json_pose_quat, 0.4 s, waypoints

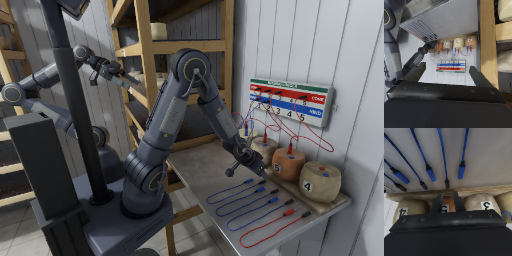R 460 -412 929, 60 -23 -77, 36 93 0, 26. L 229 103 1292, 52 -63 -58, 77 64 0, 110. Base. Camera -213 -681 1404, 67 65 -36, 68 -73 -5
{"right": {"position": [0.460, -0.412, 0.929], "rotation": [0.337, 0.170, 0.924, -0.062], "gripper": 0.026}, "left": {"position": [0.229, 0.103, 1.292], "rotation": [0.417, 0.376, 0.804, -0.197], "gripper": 0.110}, "base": [0.000, 0.000, 0.000]}

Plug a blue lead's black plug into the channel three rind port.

{"right": {"position": [0.459, -0.411, 0.895], "rotation": [0.341, 0.170, 0.923, -0.061]}, "left": {"position": [0.230, 0.103, 1.292]}}
